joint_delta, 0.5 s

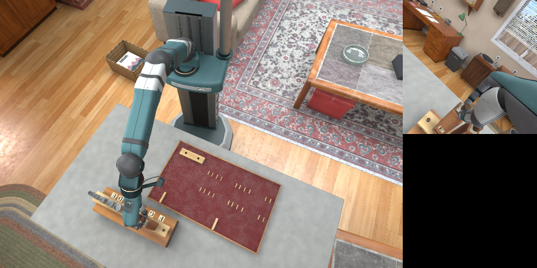R joints -3 47 55 37 10, 814 66 290, 6 11 -99, 99 -9 5, 4, tips 16 33 125, 16 60 126, 7 45 65. Torso joints 700. Base. Camera 861 331 1154, -42 -15 -89, -24 97 -5

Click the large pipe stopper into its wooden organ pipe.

R500526440568501496t501507498i501494498m500500500 B500500500
